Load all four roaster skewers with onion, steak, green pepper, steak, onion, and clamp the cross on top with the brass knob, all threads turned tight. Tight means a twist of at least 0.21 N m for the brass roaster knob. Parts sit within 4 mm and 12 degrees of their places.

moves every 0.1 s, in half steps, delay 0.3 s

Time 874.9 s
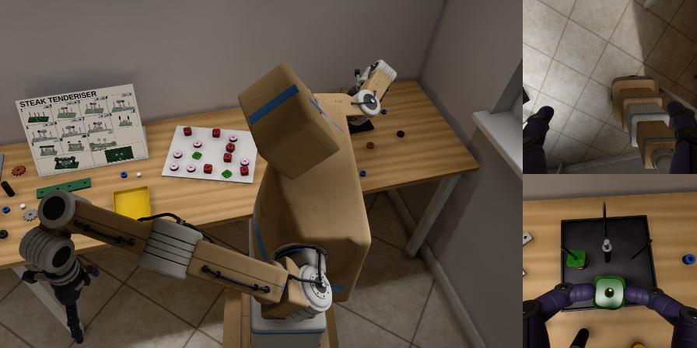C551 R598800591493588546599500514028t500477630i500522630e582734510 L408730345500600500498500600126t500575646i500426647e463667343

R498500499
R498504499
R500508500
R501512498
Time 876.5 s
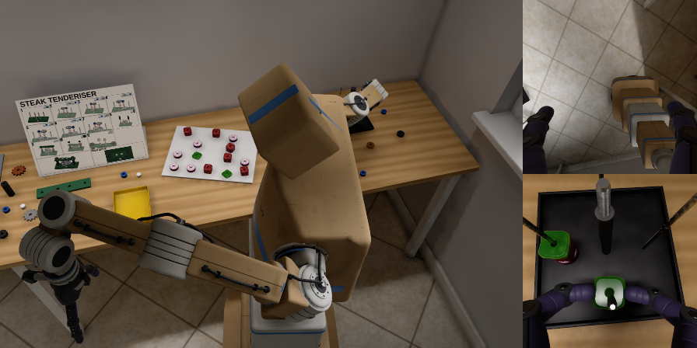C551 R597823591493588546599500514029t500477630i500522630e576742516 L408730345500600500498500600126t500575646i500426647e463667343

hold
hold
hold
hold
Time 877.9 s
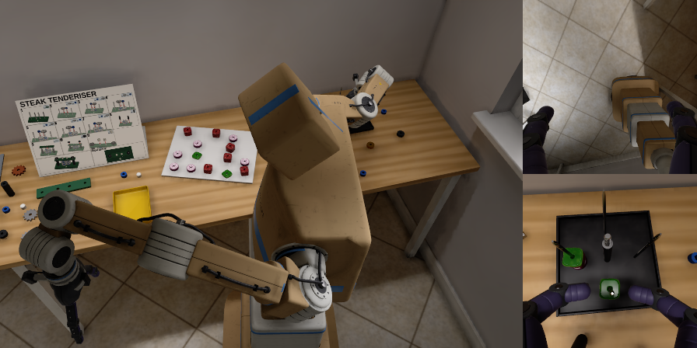C551 R595803592494588547599500514038t500472630i500527631e582737509 L408730345500600500498500600126t500575646i500426647e463667343

R392510505503482502500
R393514503503480502500e470540508
R394516502502480504500e468540512
R395518497502480504500
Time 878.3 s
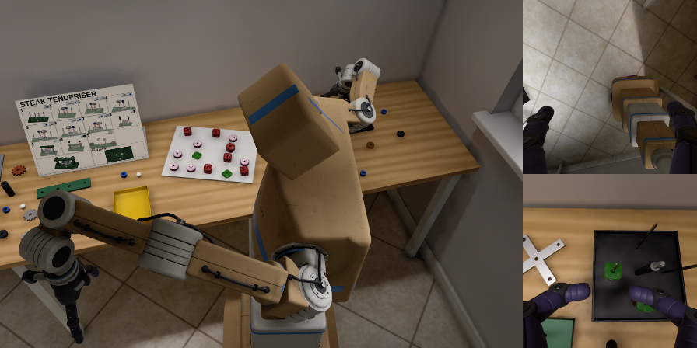C551 R573799594489587548597499524038t500472630i500527631e578744508 L408730345500600500498500600126t500575646i500426647e463667343

R396520496503478502500
R397518494503476502500
R394518492503474502500
R398514489502472504500
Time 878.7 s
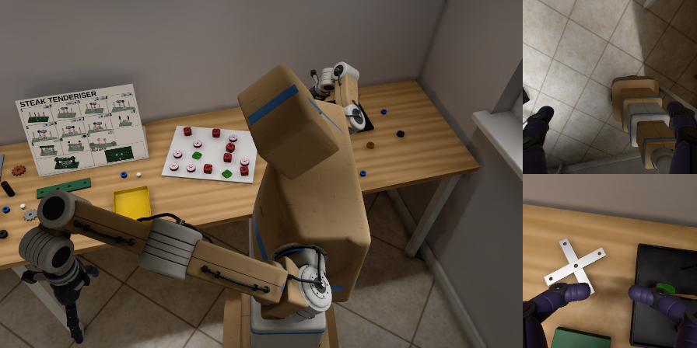C551 R549803594481586547592500538038t500472630i500527631e572752510 L408730345500600500498500600126t500575646i500426647e463667343

R397510487502470504500
R394506484502468504500e474508523
R399504481502468504500e481498528
R400500479503464502500
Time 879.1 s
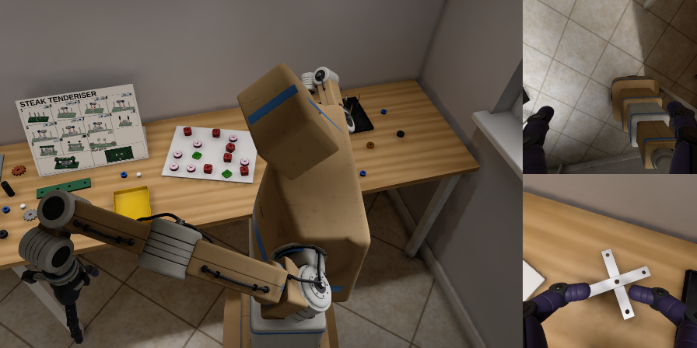C551 R529807593472585545585500553038t500472630i500527631e566756512 L408730345500600500498500600126t500575646i500426647e463667343

R398498478502462504500
R400498476500462503500
R401500475500462503500
R405500472502460504500
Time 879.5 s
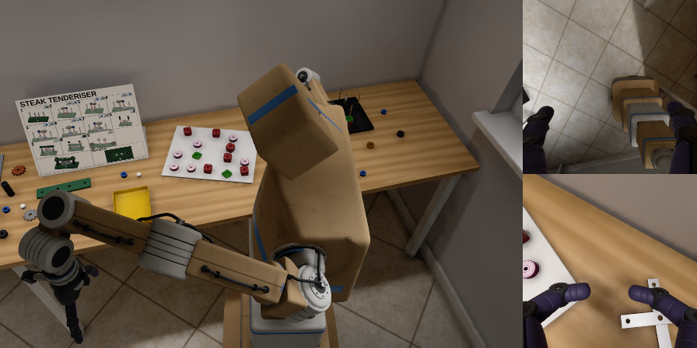C551 R505809589460584538569500573038t500472630i500527631e561757518 L408730345500600500498500600126t500575646i500426647e463667343

R412502473502462504500
R415504472500462503500
R420508471499462504500
R423512471499462504500
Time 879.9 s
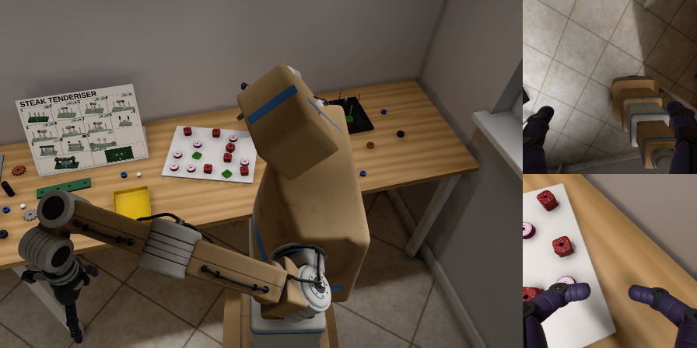C551 R483809584450583526545500589038t500472630i500527631e552758525 L408730345500600500498500600126t500575646i500426647e463667343

R431518474500466503500
R449524479502474501500
R470528487499484502500
R489516492499492502500
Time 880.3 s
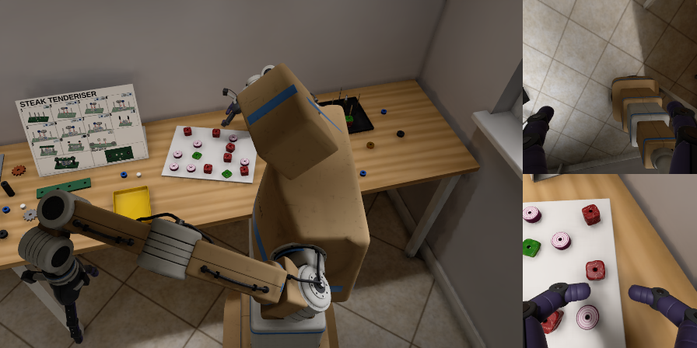C551 R462813577442581508515500599038t500472630i500527631e539756533 L408729345500600500498500600126t500575646i500426647e463667343

R500502497
hold
hold
R500514497
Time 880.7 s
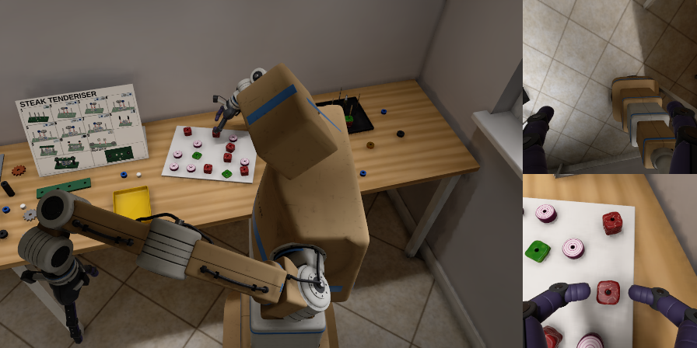C551 R456818574441581502504500600038t500472630i500527631e535756535 L408729345500600500498500600126t500575646i500426647e463667343

R498532496500502500500
R500540497
R502542497
R502536497
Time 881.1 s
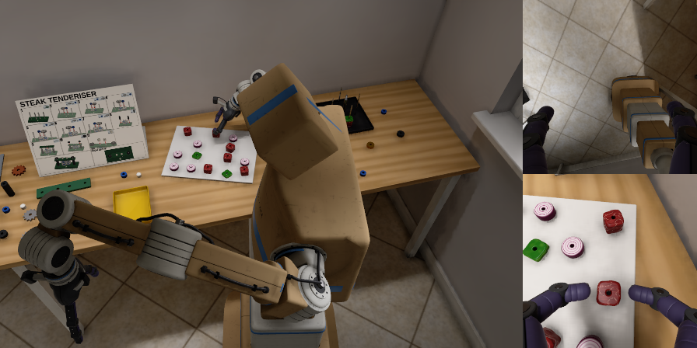C551 R456821574441581502504501600038t500472630i500527631e534757534 L408729345500600500498500600126t500575646i500426647e463667343

R502524497
R501510498502502501500
hold
hold
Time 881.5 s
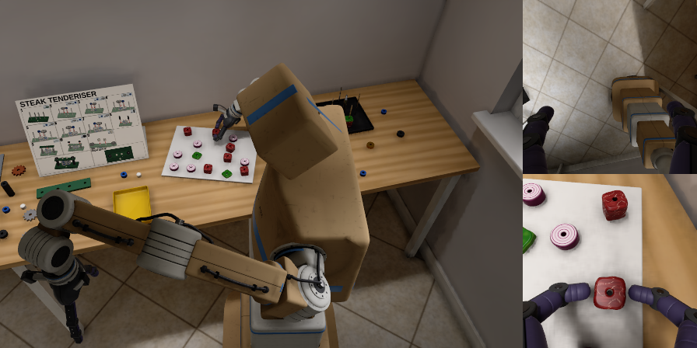C551 R456830574441581502505501600038t500472630i500527631e531759533 L408729345500600500498500600126t500575646i500426647e463667343

Rt500507500i500495500
hold
Ri500495500
Rt500498500i500499500
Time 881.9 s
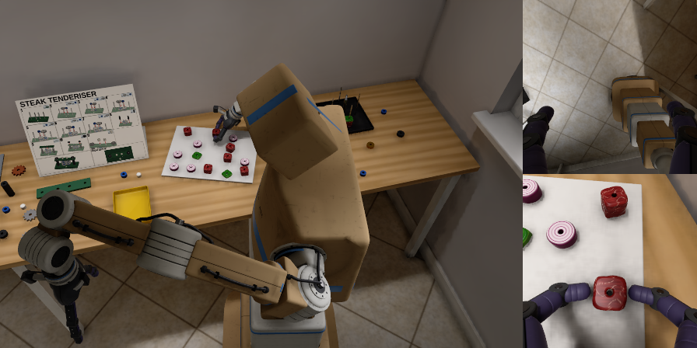C551 R456830574441581503505500600036t500474630i500526631e531760532 L408729345500600500498500600126t500575646i500426647e463667343

Rt500499499i500496498
Rt500502497i500492496
Rt500505497i500491495
Ri500493497
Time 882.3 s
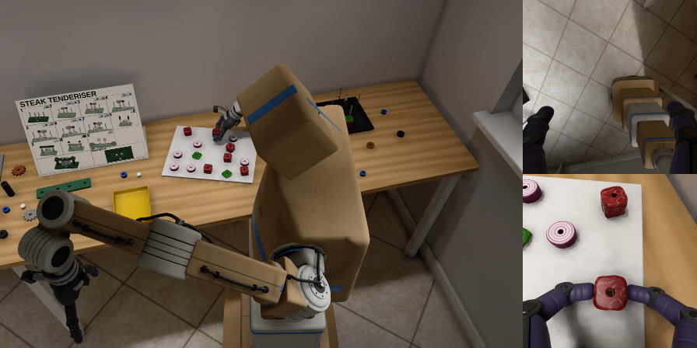C551 R456830574441581503506500600030t500476630i500523631e531760532 L408729345500600500498500600126t500575646i500426647e463667343

Rt500506499i500492498
hold
Rt500506498
Ri500491497
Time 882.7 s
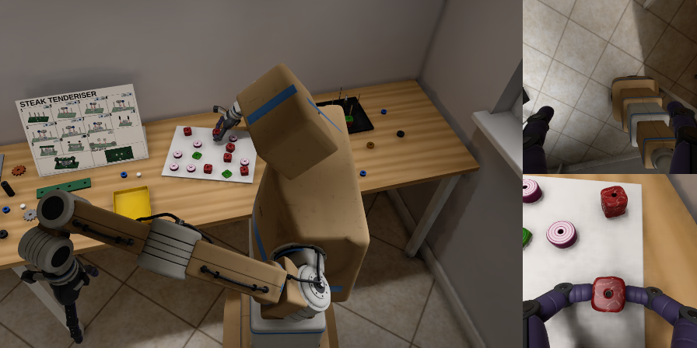C551 R456830574441581503505500600026t500477629i500520629e531760532 L408729345500600500498500600126t500575646i500426647e463667343

hold
hold
R502494497
hold
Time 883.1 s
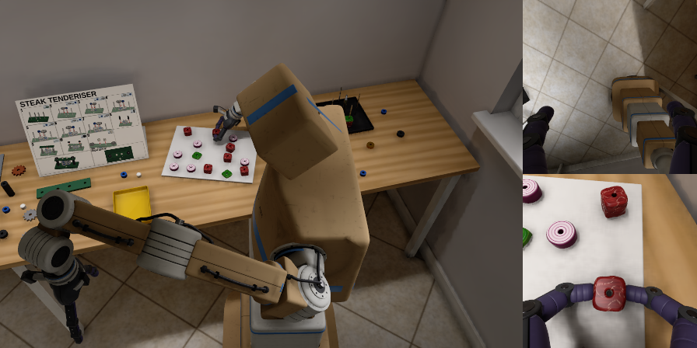C551 R456830574441581503505500600026t500478630i500520630e531760532 L408729345500600500498500600126t500575646i500426647e463667343

hold
hold
R503474500
R507448500500502500500
R523430502500506500500
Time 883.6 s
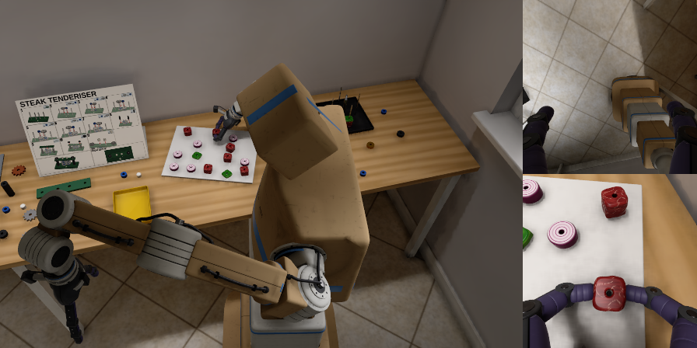C551 R456830574441581503505500600026t500478630i500520630e532760532 L408729345500600500498500600126t500575646i500426647e463667343

R544422507500514500500
R571434513500522500500
R592454518500528500500
R603468521499532502500
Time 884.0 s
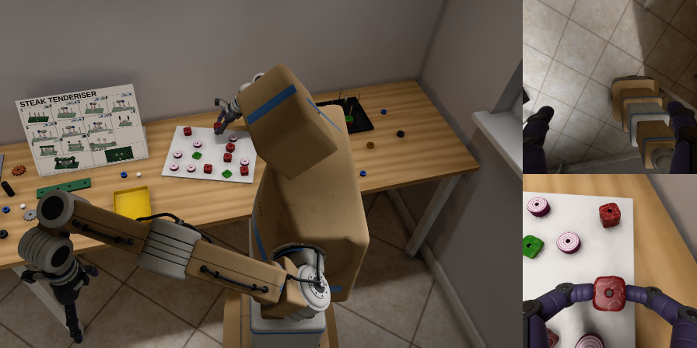C551 R460817575442581507511500599026t500478630i500520630e539758532 L408729345500600500498500600126t500575646i500426647e463667343

R603478521499534502500e569484470
R604484522498534499500e569480468
R604486522500532500500
R604490522500534500500
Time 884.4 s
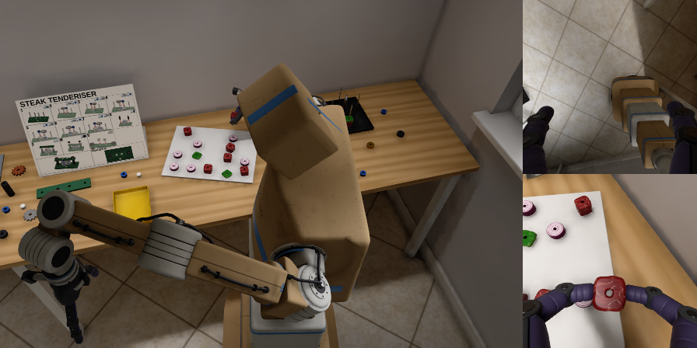C551 R481810580444581520534500594026t500478629i500520630e554756525 L408729345500600500498500600126t500575646i500426647e463667343

R607492521500534500500
R607494521500534500500e530502460
R604492522501534498500
R604486522501534498500
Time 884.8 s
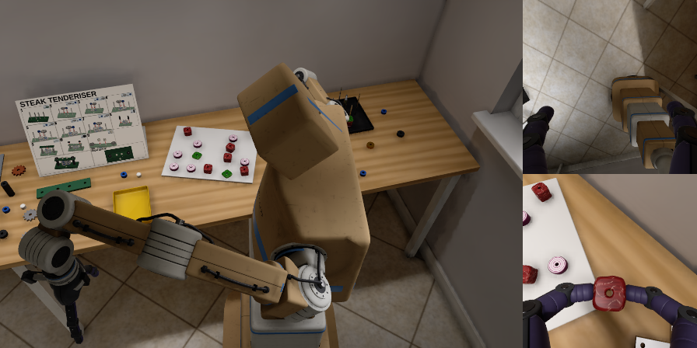C551 R504808585451581532556501583026t500478629i500520630e565754517 L408730345500600500498500600126t500575646i500426647e463667343

R606482520500534500500
R606480520500534500500
R604476522501534498500
R603476521501534498500
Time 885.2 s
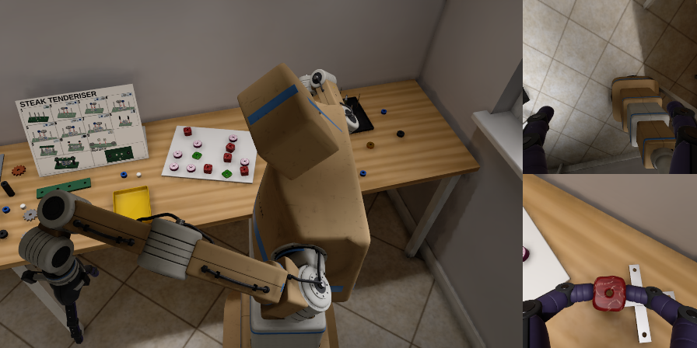C551 R527806591461581543575501566026t500478629i500520630e571753510 L408730345500600500498500600126t500575646i500426647e463667343

R603480521500534500500e511490491
R607482521500534500500e501500496
R603484521501534498500e499500502
R600486521501534498500e502494504
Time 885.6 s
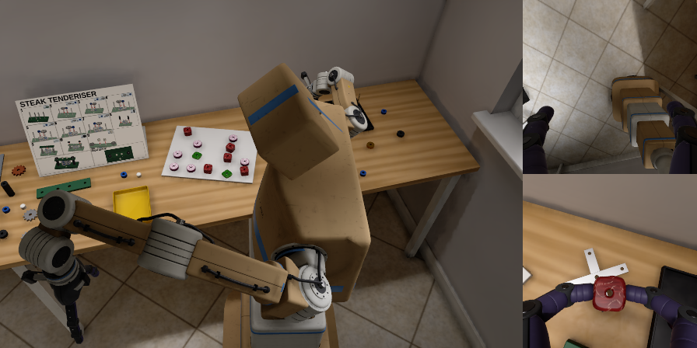C551 R550801596473581552589501545026t500478629i500520630e576749507 L408730345500600500498500600126t500575646i500426647e463667343

R597488519501532498500e500494510
R579490516501526498500e499494512
R555492509501518498500e500494510
R529494503500510500500
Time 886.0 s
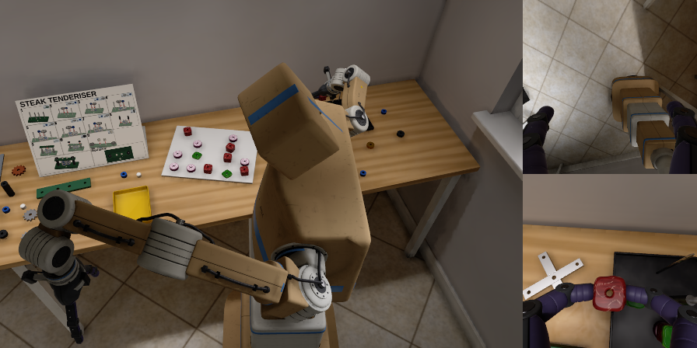C551 R572799601486581557598501522026t500478629i500521630e576748508 L408730345500600500498500600126t500575646i500426647e463667343

R512496501
R503498500501502498500
hold
hold
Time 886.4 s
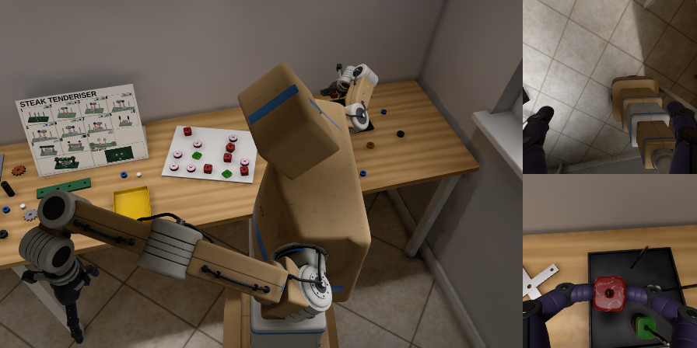C551 R579798602491581558599501514026t500478629i500521630e576747509 L408730345500600500498500600126t500575646i500426647e463667343

hold
hold
hold
R501498498
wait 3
R500498500
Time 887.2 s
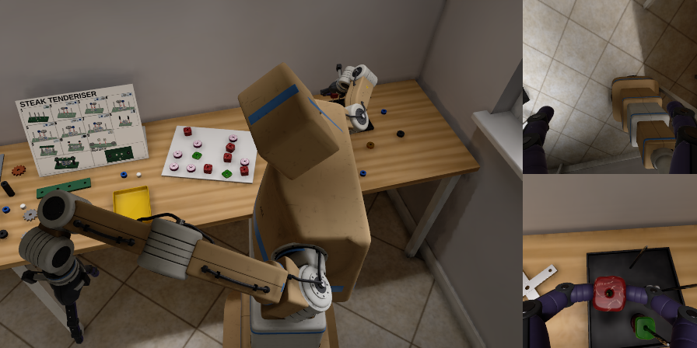C551 R579798602492581559599500513026t500478629i500521630e576747509 L408730345500600500498500600126t500575646i500426647e463667343

R500502500
R503508500
R503512500
R501516498
R502520497
R502534497
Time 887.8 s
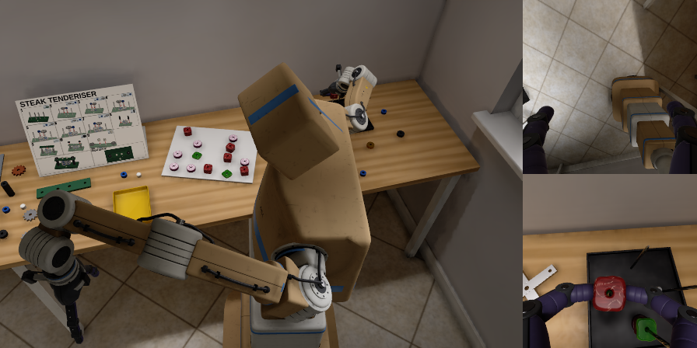C551 R579800603492581558599500513026t500478629i500521630e576747509 L408730345500600500498500600126t500575646i500426647e463667343

R502546497
R501556498
R501554498500500500500
R501544498
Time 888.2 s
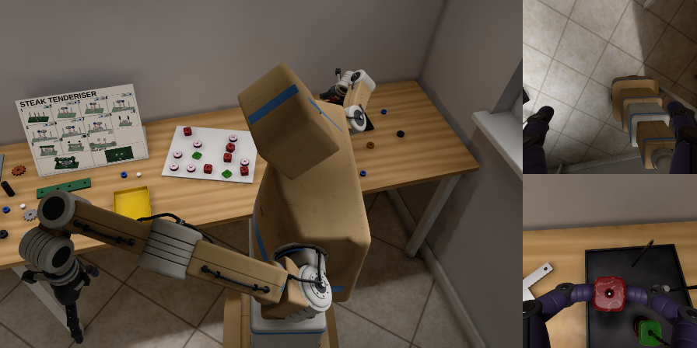C551 R579805603492581558599500513026t500478629i500521630e574749509 L408730345500600500498500600126t500575646i500426647e463667343

R502526497t500504499i500493497
R502512497t500501500i500497499
Rt500499500i500501500
Rt500497499i500503500
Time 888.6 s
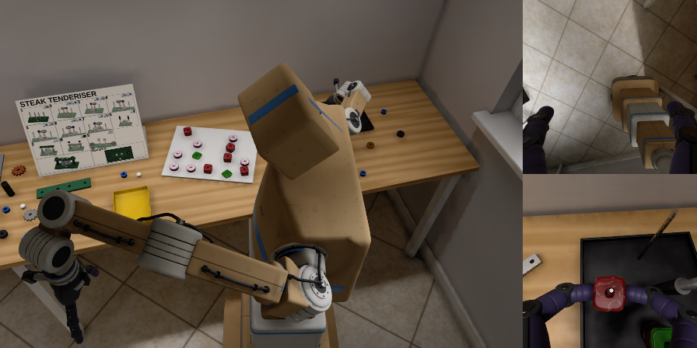C551 R579818603492581558599500514026t500478629i500521630e571753510 L408730345500600500498500600126t500575646i500426647e463667343

Rt500495499i500505500
hold
Rt500498500i500503500
hold
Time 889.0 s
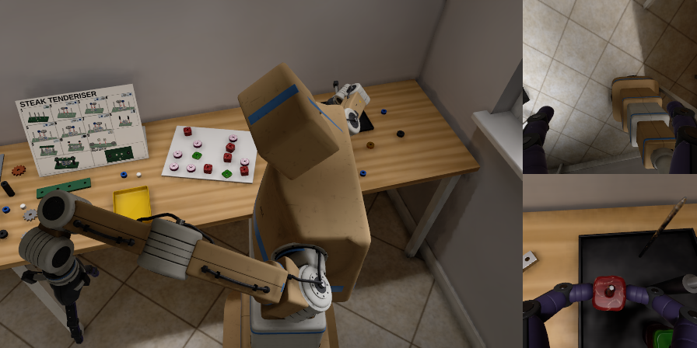C551 R579819603492581558599500513031t500475630i500523631e571753510 L408730345500600500498500600126t500575646i500426647e463667343

Rt500500501
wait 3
R501474498
R501446498
R501420498
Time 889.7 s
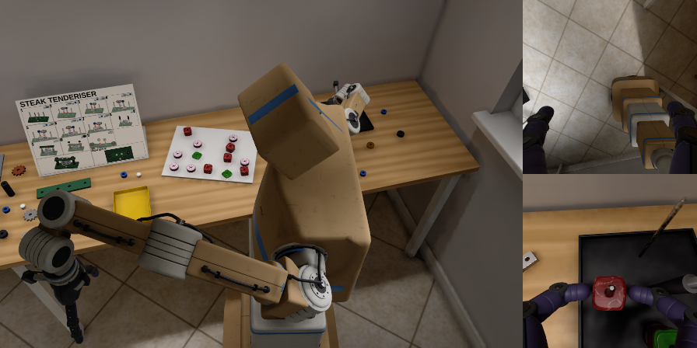C551 R579819603492581558599500513038t500472630i500527631e571753510 L408730345500600500498500600126t500575646i500426647e463667343

R496408499
R463426504500504500500
R428456506499510502500
R405486507499512502500
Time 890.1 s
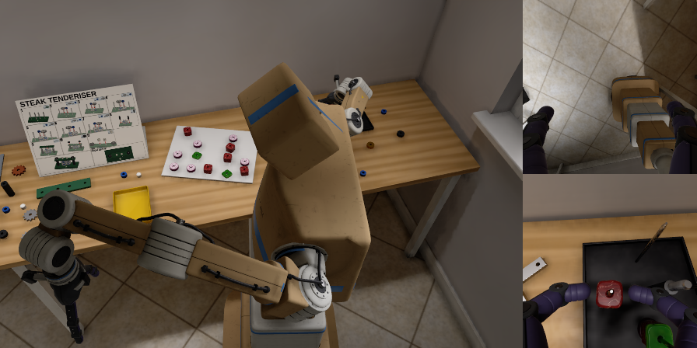C551 R579806603492581559599500513038t500472630i500527631e574749509 L408730345500600500498500600126t500575646i500426647e463667343

R395504507500510500500
R389512505e438550515
R390512501e424556515
R392514498499498502500e412558511
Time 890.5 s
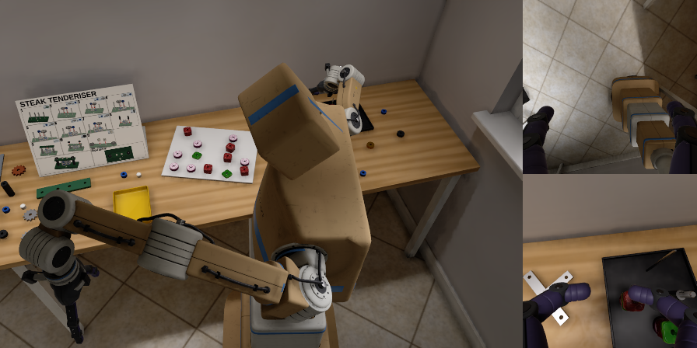C551 R563799604496581559600500506038t500472630i500527631e568755511 L408730345500600500498500600126t500575646i500426647e463667343

R393514496499494502500e406554505
R394512494500492500500e420542500
R394512492500490500500e442528496
R392512488500488500500e447522492
